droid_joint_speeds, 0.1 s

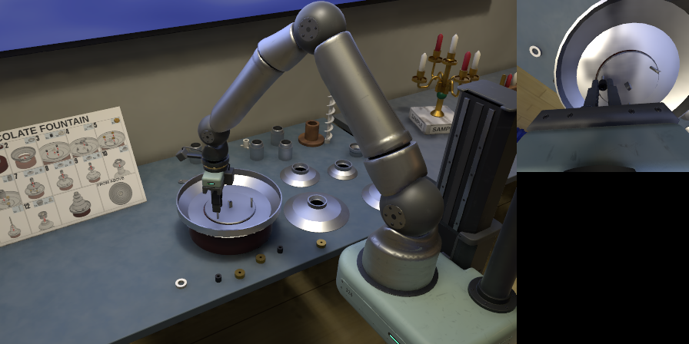R joints 80 37 19 110 -19 36 -12, 247 -441 122, 0 0 -100, -61 -80 0, 14. Torso joints 505. Base. Camera 653 477 874, -42 -73 -54, -87 50 1

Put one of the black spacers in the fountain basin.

[-0.08, 0.13, -0.07, -0.01, -0.05, -0.13, 0.06, 1.00, 0.000, 0.000, 0.000, 0.00]
